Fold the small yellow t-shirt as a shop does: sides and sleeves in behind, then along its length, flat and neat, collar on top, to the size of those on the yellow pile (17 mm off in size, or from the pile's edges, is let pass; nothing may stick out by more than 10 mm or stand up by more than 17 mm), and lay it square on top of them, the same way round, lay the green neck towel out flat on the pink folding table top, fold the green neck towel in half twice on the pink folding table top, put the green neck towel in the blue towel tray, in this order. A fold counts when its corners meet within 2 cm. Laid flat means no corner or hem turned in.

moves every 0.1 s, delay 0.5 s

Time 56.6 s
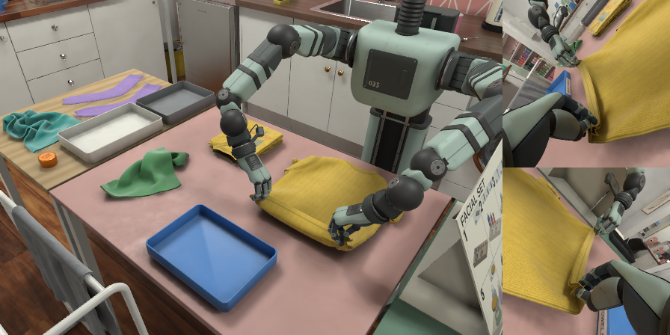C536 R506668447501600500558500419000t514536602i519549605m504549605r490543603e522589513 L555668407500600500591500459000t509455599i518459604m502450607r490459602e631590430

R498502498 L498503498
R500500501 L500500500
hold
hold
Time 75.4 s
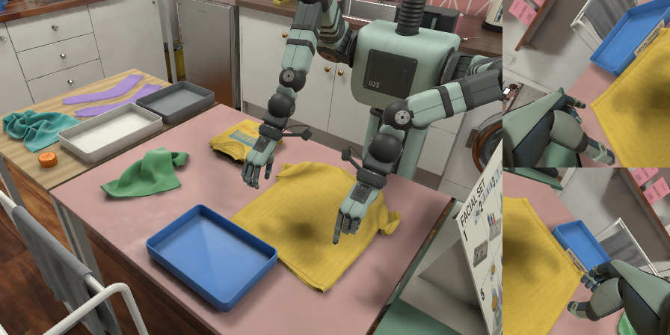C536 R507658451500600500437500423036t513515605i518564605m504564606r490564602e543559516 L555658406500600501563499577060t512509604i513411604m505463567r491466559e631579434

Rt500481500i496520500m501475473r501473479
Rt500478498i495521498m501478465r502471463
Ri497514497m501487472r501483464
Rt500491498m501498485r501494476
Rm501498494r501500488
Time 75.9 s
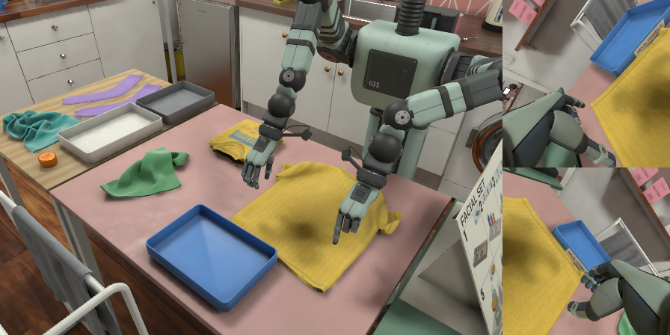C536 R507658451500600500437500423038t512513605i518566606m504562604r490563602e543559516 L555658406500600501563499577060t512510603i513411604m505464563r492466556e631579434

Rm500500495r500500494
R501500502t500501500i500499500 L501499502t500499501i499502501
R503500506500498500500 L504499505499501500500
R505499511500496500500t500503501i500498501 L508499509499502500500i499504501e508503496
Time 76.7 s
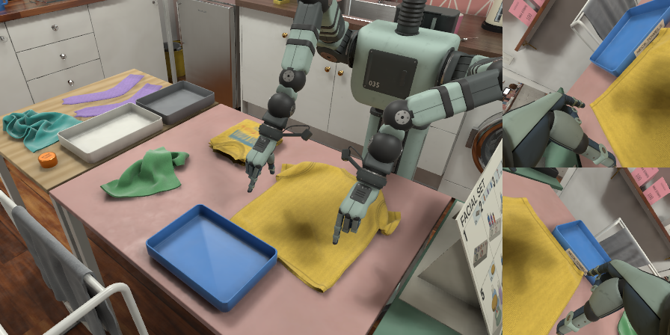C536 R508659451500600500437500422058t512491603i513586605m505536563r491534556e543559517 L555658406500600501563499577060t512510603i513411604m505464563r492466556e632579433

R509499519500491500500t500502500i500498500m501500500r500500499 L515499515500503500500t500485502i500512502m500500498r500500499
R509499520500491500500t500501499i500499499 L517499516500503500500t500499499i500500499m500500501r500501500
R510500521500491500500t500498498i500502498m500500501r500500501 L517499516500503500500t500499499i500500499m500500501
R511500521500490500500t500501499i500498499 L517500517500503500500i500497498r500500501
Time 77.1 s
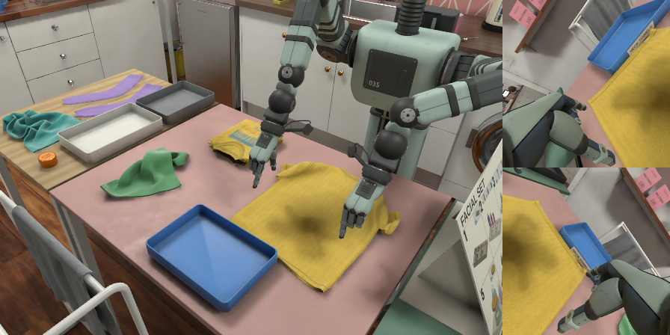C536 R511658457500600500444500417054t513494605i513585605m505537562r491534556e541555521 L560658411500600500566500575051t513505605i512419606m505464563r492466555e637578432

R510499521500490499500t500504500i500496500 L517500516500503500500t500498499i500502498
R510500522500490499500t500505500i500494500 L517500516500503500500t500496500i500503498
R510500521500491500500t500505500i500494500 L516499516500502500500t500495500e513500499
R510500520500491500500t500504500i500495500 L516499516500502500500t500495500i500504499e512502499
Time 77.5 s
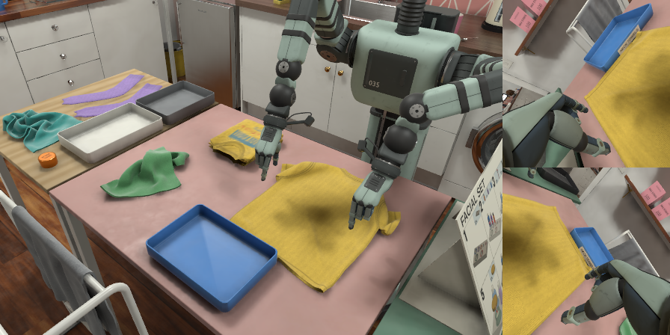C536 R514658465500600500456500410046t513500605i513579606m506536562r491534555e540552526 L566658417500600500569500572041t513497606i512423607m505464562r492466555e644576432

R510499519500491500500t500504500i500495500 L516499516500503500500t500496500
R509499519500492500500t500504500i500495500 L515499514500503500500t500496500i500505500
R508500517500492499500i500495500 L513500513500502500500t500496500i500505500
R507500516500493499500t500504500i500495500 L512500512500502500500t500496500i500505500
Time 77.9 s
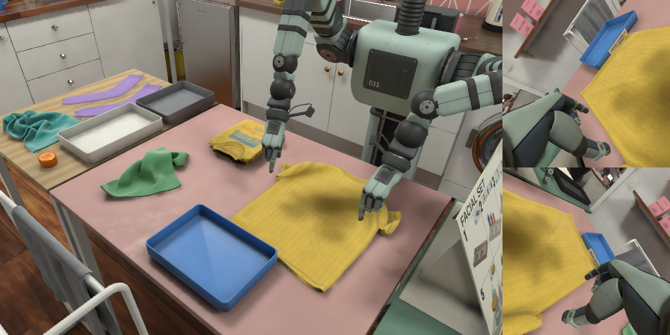C536 R518659473500600500468500405041t513503605i513575605m505537562r491534556e537550531 L573659423500600500572500570040t513497604i512426606m505464563r492466556e649575431

R507500515500494500500t500504500 L511500511500502500500t500496500i500505500
R506500512500495500500t500504500 L510499510500502500500t500496500i500503500
R504500507500497500500t500504500 L506499506t500498500i500503500
Rt500507499i500492499m500500499r500500499 Lt500489499i501512498m500500498r500500498
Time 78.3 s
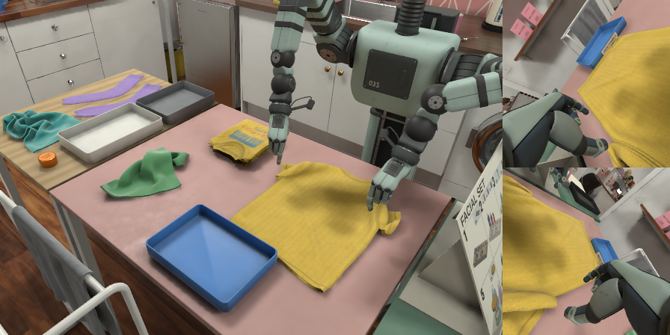C536 R523659483500600500483500402032t513508604i513568605m505537562r491534556e533548539 L580659430500600500575500567032t513492604i513431605m505464563r492466556e655575431

R500499501t500501500i500499500m501500500r501500500 Lt500499500i500501500m500499500r500500499
Rt500503500i500497500m501500500 Lt500499500i500498500r500500501
Rt500499500i500504500m500500501 Lm500500501r500500501
Lt500502500
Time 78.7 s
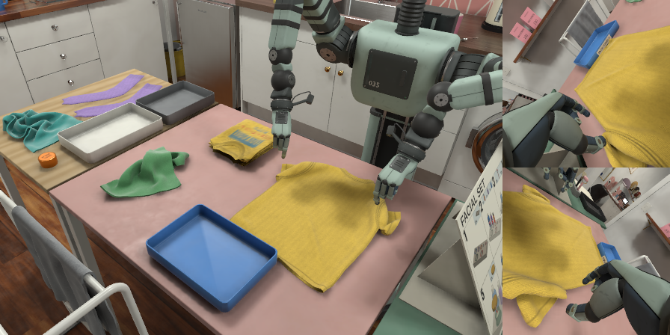C536 R525659488500600500491500400026t513512604i513564605m505537562r491534556e532548543 L584659434499600500576501564025t513487604i513436605m505464563r492466556e658575432

Rt500499500 Lt500501500
R501499501r499500500
hold
hold
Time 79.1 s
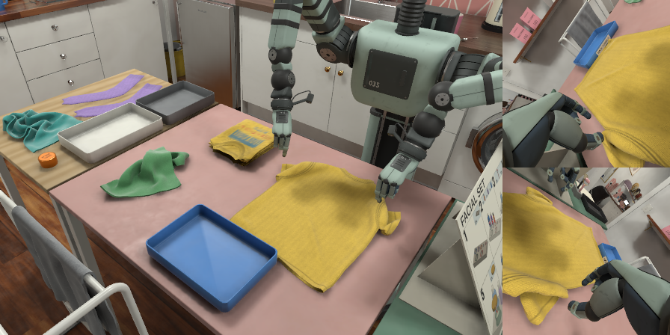C536 R525659488500600500491500400021t513515604i513561605m506536562r492534555e532548543 L584659434499600500576500564020t513483604i513439605m505463562r492466555e658575432

hold
R499500502 L499499501 B500500501
R497500503 L496499502500501500500 B499500504
R496500504500501500500 L493500502 B498501507
R495499505500502500500 L491500502499502500500 B496501509
R493499506500502500500 L489499501499502500500 B495501511
R492499507500503500500 L487498502500503500500 B495501513
R490499508500504500500 L484499502500503500500 B495501515
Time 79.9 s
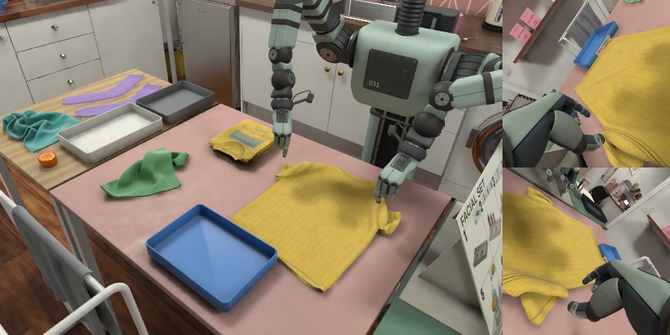C536 R525659489500600500492500400023t513515604i513564605m505536563r491534555e531548543 L584659434500600500576500565022t513485604i513437605m505463562r492466556e658575432

R488500509500503500500 L482500501500503500500 B494501517
R487500510500503500500 L480500502500504500500 B493502519
R487499511500504500500 L479499503500504500500 B492502520
R487499511500505501500 L478499503500504501500e482505498 B492501521
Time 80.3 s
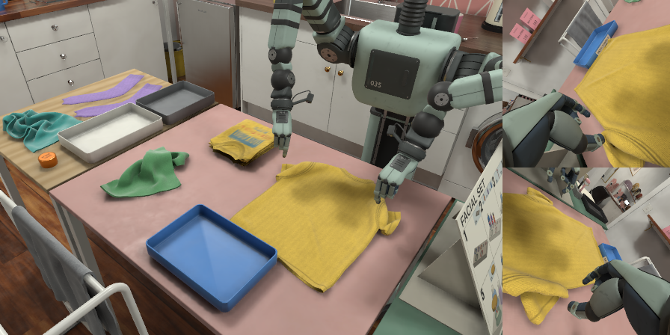C536 R525659488500600500492500400023t513515604i513564605m505536563r491534555e532548543 L584659434500600499576501565022t513485604i513437605m505463562r492466556e658574434

R486499511500505500500 L477499503500505501500 B492501522
R485500511500504500500 L476500502500505500500 B492502523
R485500511500504500500 L476500502500504500500 B492502523
R485500511500505500500 L476499502500504500500 B491502523
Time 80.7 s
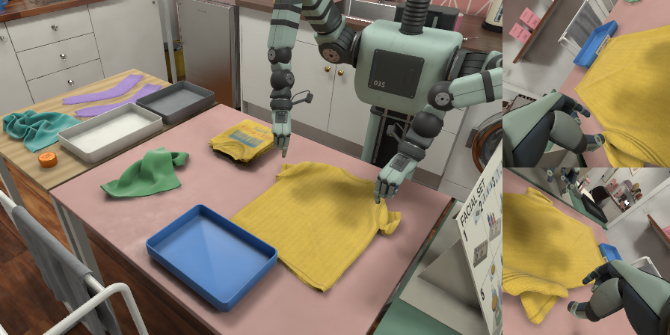C536 R525659489500600500492500400023t513515604i513564605m505536563r491534555e532548544 L584659434500600500576500564022t513485604i513437605m505463562r492466556e660574438

R485499512500505500500 L477499503500505500500 B491502522
R486499512500504501500 L478499503500505501500 B492502522
R487499510500504501500 L479499502500504501500 B493501521
R487500509500504500500 L480500501500503500500 B493501520
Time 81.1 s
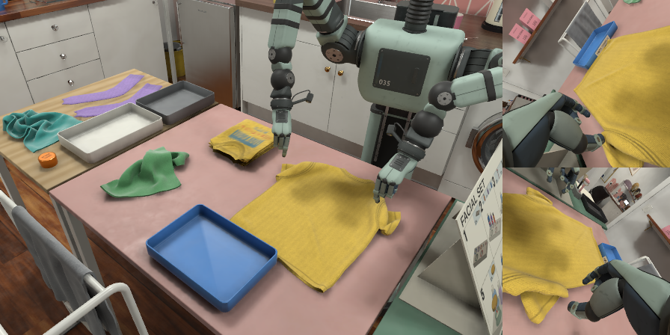C536 R525659489500600500492500400023t513515604i513564605m505536563r491534555e532548544 L584659435500600500577500564022t513485604i513437605m505463562r492466556e661575442

R488500509500504500500 L481500502500503500500 B493502519
R490499508500503500500 L483499502500504500500 B494502517
R492498507500503500500 L486499502 B494501515
R493499506500503500500 L488499501500502500500 B495501513
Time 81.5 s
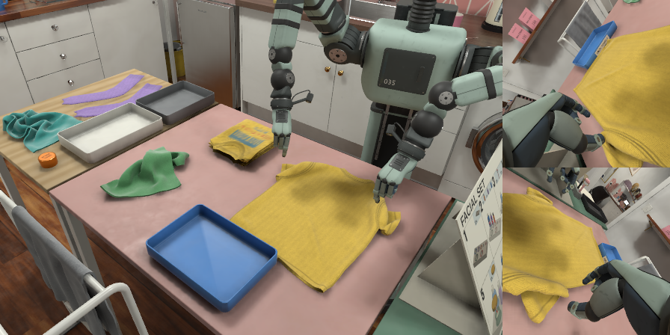C536 R525659489500600500492500400023t513515604i513564605m505536563r491534555e533549544 L584659435500600500577500564022t513485604i513437605m505464562r492466556e663576447

R494500506 L490499501500502500500e493506499 B496501510
R495500504500501500500 L493500501500502501500 B497500507
R497499502 L496500501 B498500505
R499499502 L498499501
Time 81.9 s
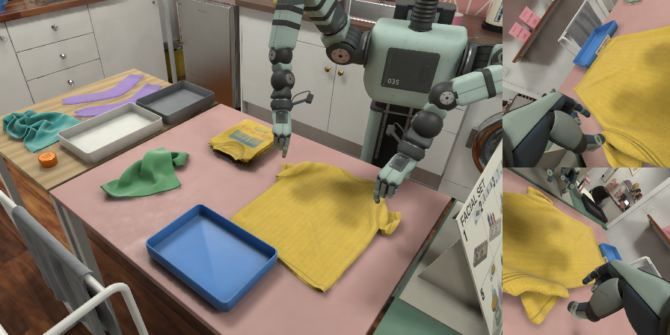C536 R525659488500600500492500400023t513515604i513564605m505536563r491534555e534549544 L584659435500600500577500564022t513485604i513437605m505463562r492466556e664577452

hold
hold
hold
R503501504500502500500t500501500 L507501501500496500500t500498500i500502500
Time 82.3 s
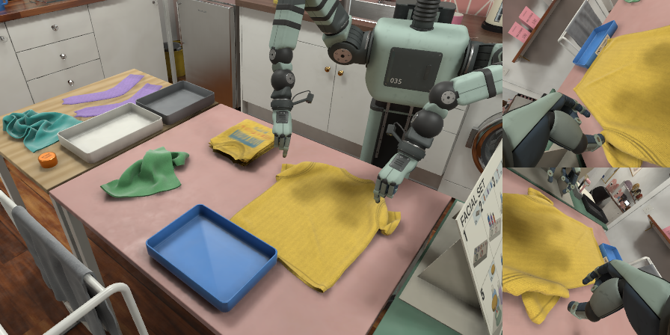C536 R525659489500600500492500400023t513515604i513564605m505536563r491534555e534549544 L584659435500600500576500565022t513485604i513437605m505464562r492466556e665579455

R504504507500505500500t500507499i500494499m500500499r500500499 L513504502500491500500t500492499i500507499m500500499r500500499
R504506508500506501500t500501500i500500501m500500499r501500500 L516506502500489500500t500499500i500501500m501500500r500501500
R505508508500506501500t500502500i500497500m500501500 L517508502500489500500t501491499i501508499m500500499r500500499
R505510508500506500500t500506499i500494499m500500499r500501500 L517510502500488500500t500501501i500499501m500500501r500500501
R505512508500506500500t501516496i502484496m500500497r500500498 L516512502500489500500t500496500i500504500m499500500r500499500
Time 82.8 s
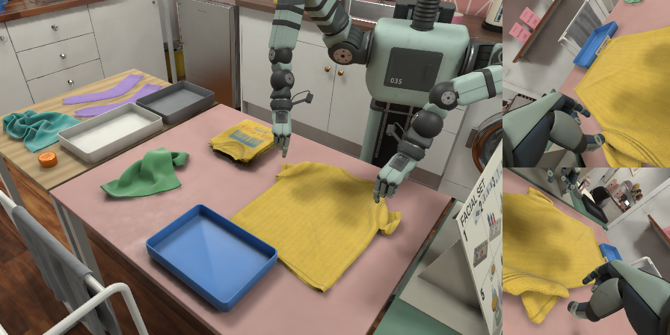C536 R525659489500600500492500400023t513515604i513564605m505536563r491534555e534549544 L584659435500600500576500565022t513485604i513437605m505464562r492466556e665578455

R504514508500506500500t500500501i500499501m500500501r499500500 L514515503500490500500t499502501i499498501m500500501
R504515507500504500500t500505500i500495500m500500501 L511516502500491500500t500501500
R503515505500502500500t500492502i499507502r500500501 L508516503500493500500t500502500
R503516504t500495501m500500501 L506516503499495500500
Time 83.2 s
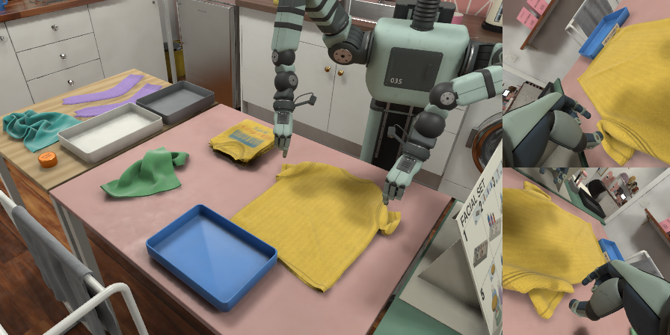C536 R526662492500600500484500401019t513518604i513562605m505537562r492534555e534550544 L590662435500600500566500576016t513481604i513441605m506464562r492467555e666579455

R503516503500501501500 L503517503499496500500
R502516502 L502517502500497500500
R502515501500500500500 L502516501e497513497
R502514501 L502513501500499500500e498513497
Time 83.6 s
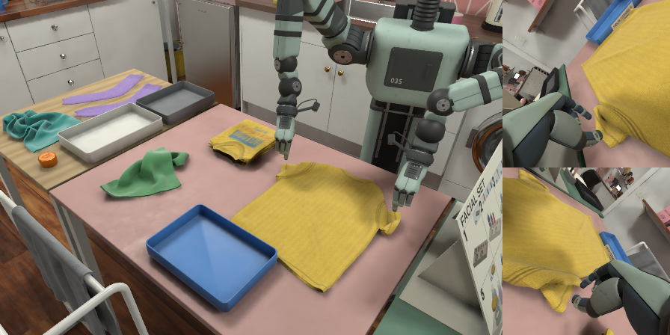C536 R528668495500600500476500403009t513524604i513555605m505537562r491534555e530554541 L596668436500600500553500585014t512479605i513441606m505464562r492466555e665581454

R501508501 L502508501
hold
L501499501
hold
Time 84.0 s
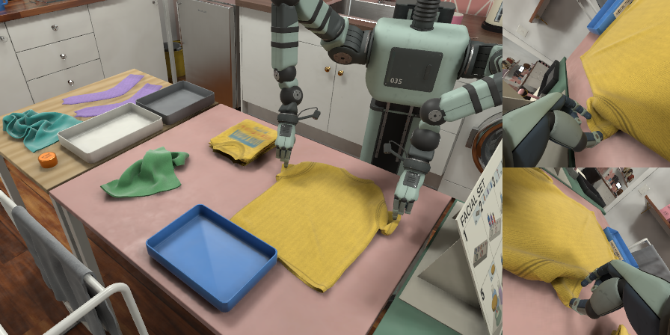C536 R528676496500600500475500403015t513520605i513559605m505537562r492534555e524563537 L597677437500600500547500588015t512480604i513441606m505464563r492466555e661587453

hold
hold
R502499500
L502500500
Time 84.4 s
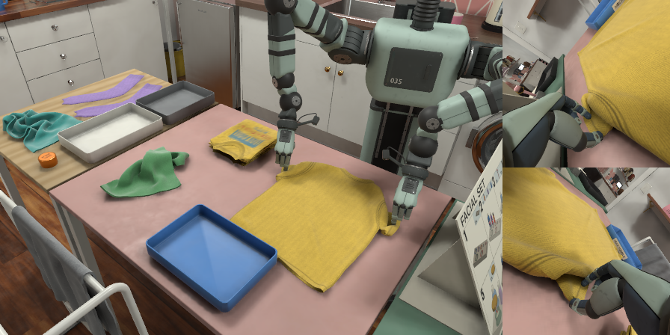C536 R528680496500600500475500403016t513520605i513559605m505537563r492534555e522565537 L597680437500600500546500589015t512480604i513441606m505464563r492466555e661589453

hold
hold
L501499500
hold
R501500500 L501500500
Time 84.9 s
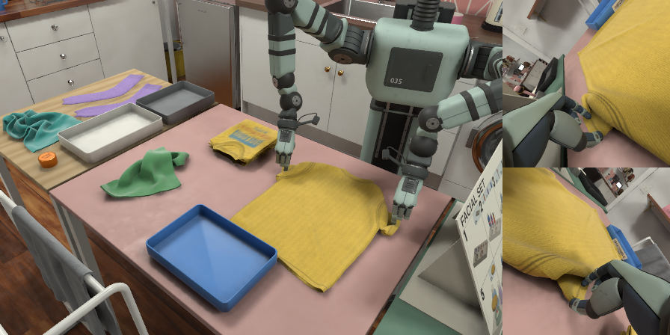C536 R529680496500600500475500403016t513520605i513559605m505537563r492534555e523565536 L598680437500600500546500589015t512480604i513441606m505464563r492466555e661589453

R501501500 L501501501
R501502501 L501503501
R501502501 L501503501
R501502501 L501502501
Ri499501500
Li500500499
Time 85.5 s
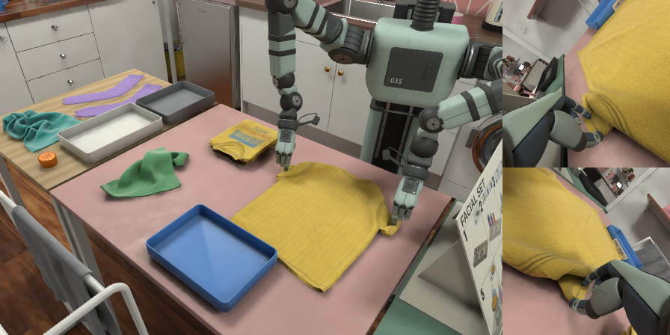C536 R529680495500600500475500403016t513519605i513559605m505537563r492534555e522565536 L598680437500600500546500589015t512480604i513441606m505464563r492466555e661589453

hold
hold
Rt500502500 Lt500497500i500502500
R501501501t501509498i501494499m500500499 Lt501487497i502512497m500500498r500500499
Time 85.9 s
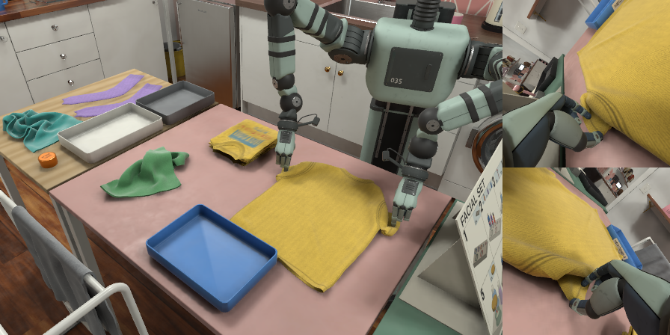C536 R529680495500600500475500403015t513519605i513558605m505537563r492534555e522566536 L598681437500600500546500589016t512480604i512441606m505464563r492466555e661589452

Rt501516496i502487497m500500497r500500498 L501500500t502476492i503523492m500500497r500500497
Rt502519494i503483495 Lt503473489i504526489
Rt501511497i502489497m500500497r500500497 Lt502485494i503514495m500500497
Rt500503500i500497500m500500497 Lt501494498i501505499m500500497r500500498
Rt500501500i500499500m500500498 Lt500496499i499504500r500500498
Rt499497501i499502501m500500501r500500501 Lt499498500i498502500m500500497r500500498
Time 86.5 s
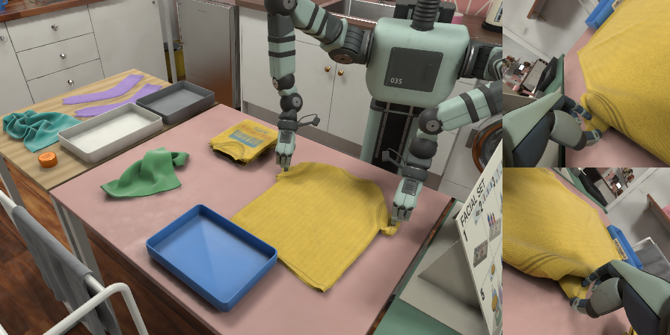C536 R529681495500600500475500403006t513527603i513554604m505537561r492534555e522566536 L598681437500600500546500589000t513470602i514451602m505464561r492466554e661590452

R501500500t499492502i498507502r500500504 L501500500i499502500r500500498
Rt499490503i498508503 Lt500499501i500500501m500500497r500500498
Rt500495502i499505502m500500503r500500502 L501500500r500499498
R500501500t500507499i500498500 Lt500499500m500499498
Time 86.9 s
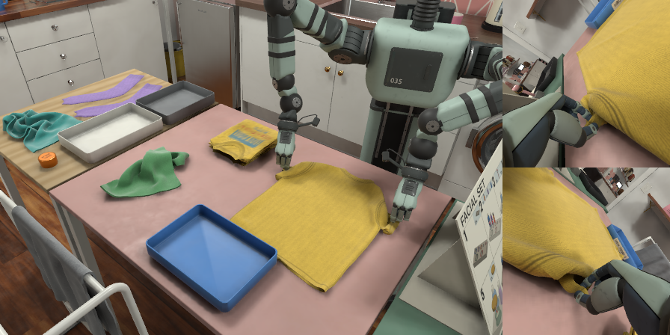C536 R529681496500600500475500403000t513533602i514547603m505537558r492534552e522566536 L598681437500600500546500589000t514467602i515454603m505464558r492466551e661590452

Rt502517495i502489496m500500499r500500497 Lt500499500m500499500
L500500500t499500500i499499500m500500502r500500501
Rt501507498i501495499 Lt499501501i499498501m500500503r500500502
R501500501t500502499i500499500m500500497r500500498 Lm500500503r500501503
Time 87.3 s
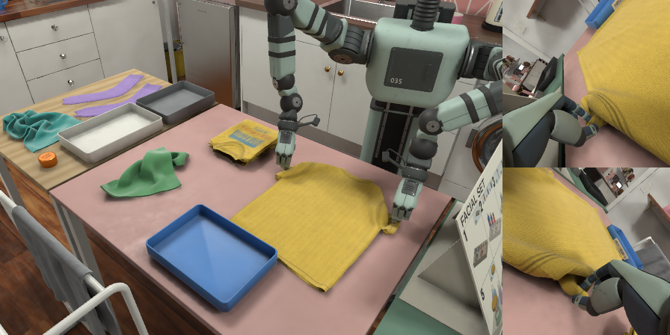C536 R529680495500600500475500403007t512524605i513551605m505536560r492534556e522566536 L598681437500600500546500589000t513468603i514453604m506463555r492465549e661590452

Rt500503499r500500498 Lm500500503r500501503
Rt501509497i501493497m500500497r500500498 L501500500t500498500i500501500
Rt501511497i501491497m500500497r500500498 Lt500497499i500502500
R501500500t502519492i503483492r500501498 Lt501493498i501506498m500500499r500499499
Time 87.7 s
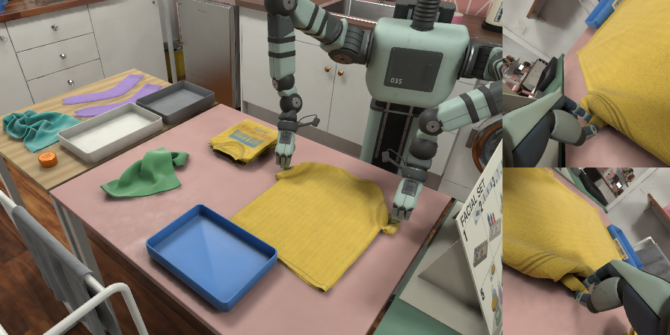C536 R529681495500600500475500403000t513533603i514547603m505537559r492534553e522566536 L597681436500600500546500589000t513469604i514453604m506463556r492465549e661590452

Rt504527486i505475486 L501500500t501492497i501507498m500500498r500499498
Rt504529483i506473483m500501498r500501498 Lt502485494i503513494m500500497
R501501500t504530483i505472483 L501500500t502480491i503518491r500500498
Rr500501498 L501500500t504473486i505525486m500500498r500500498
R500500500 Lt503470482i504528482m500500498
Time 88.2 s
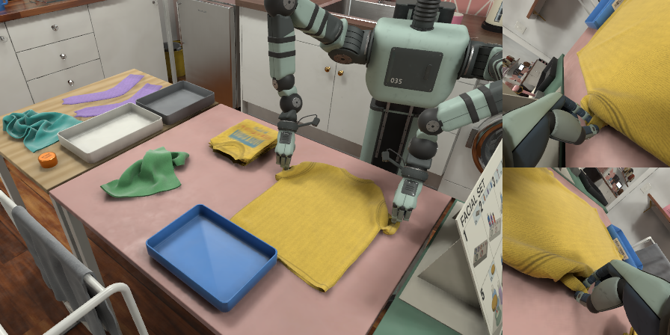C536 R529681495500600500475500403000t513533603i514547604m506537556r492534551e522566536 L597681436500600500546500589000t513469604i514453605m506463558r492466552e661590452

Rt505530482 Lt504469482r500499498
Rt505531482i506471482 L501500499i506528482m500499498
R501501500
L501500500t504469481i506529481
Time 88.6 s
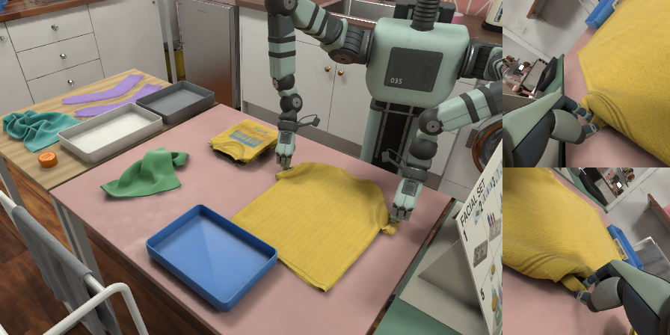C536 R529681495500600500475500403000t513534603i514546604m506538553r492535548e522566535 L597681436500600500546500589000t514467604i516455604m506463556r492465550e661590452

hold
R500500501 L502499500
R499497503 L504497499
R498495505 L506495498
R498494507 L508493498
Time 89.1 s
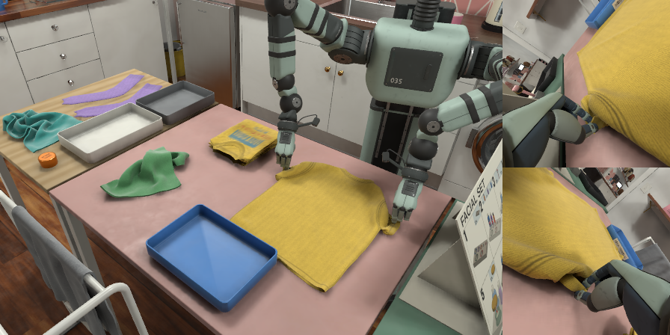C536 R529681495500600500475500403000t513534603i514546604m506538553r492536547e522566535 L597681436500600500546500589000t513467603i514455604m506462553r492464547e661590452

R498495509 L510494499
R497496510500499500500 L511496499
R497498511500498500500 L511498498
R497499511500497500500 L512499498
R497499511500496500500 L513499499500501500500
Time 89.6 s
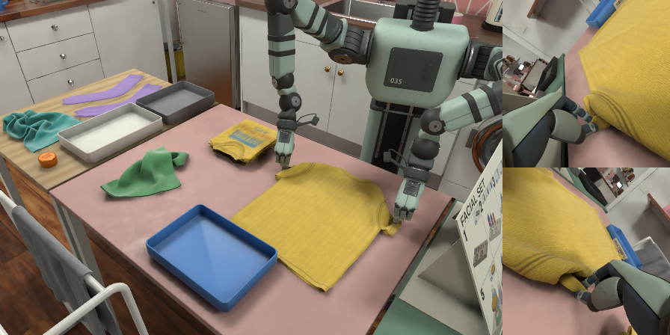C536 R528680496500600500475500403000t513534603i514546604m506538553r492536547e522565537 L598680435500600500546500589000t513466603i514455604m506462553r492464547e662589452

R497498511500495500500 L514499500
R499499511500495500500 L514499500500501500500
R499499511500494500500 L514499501500502500500
R499499510499494500500 L513499501
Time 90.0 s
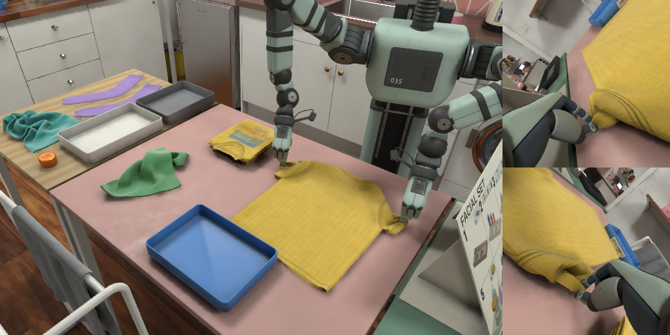C536 R526678500500600500476500403000t513534603i514546604m506538553r492536547e521564542 L603678434500600500546500589000t513466603i514455604m506462553r492464547e666587452

R499499509499494500500 L512499501500501500500
R499499507500495500500 L508499501
R500499504 L505500500
hold
